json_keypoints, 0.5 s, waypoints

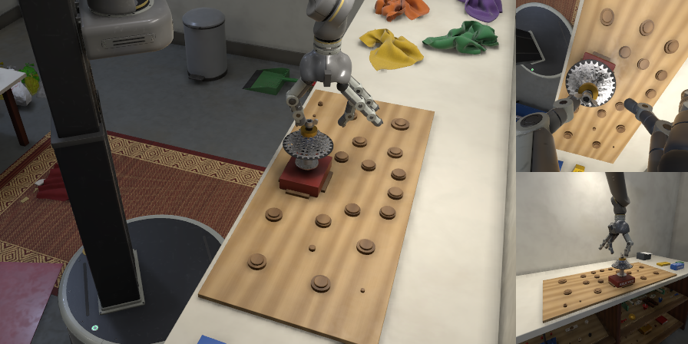R 460 -275 201, 0 0 -100, 95 -31 0, 75, tips 0 -50 176, 30 125 157, 0 49 178, -30 125 157. Base. Camera 23 -1267 924, 21 74 -64, 96 -28 -1
{"arm": {"points": [460.1, -274.3, 320.6, 414.9, -260.1, 200.5, 505.4, -289.5, 200.7], "thumb": [0.0, -49.6, 176.2], "index": [30.3, 124.6, 156.9], "middle": [0.0, 48.8, 178.3], "ring": [-30.3, 124.6, 157.2]}, "base": [0.0, 0.0, 0.000]}

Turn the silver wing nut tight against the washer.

{"arm": {"points": [494.4, -256.5, 319.8, 447.2, -241.4, 199.8, 541.2, -272.1, 199.7], "thumb": [0.0, -52.9, 176.2], "index": [30.3, 123.8, 158.0], "middle": [0.0, 47.8, 178.1], "ring": [-30.3, 125.1, 157.2]}, "base": [0.0, 0.0, 0.001]}
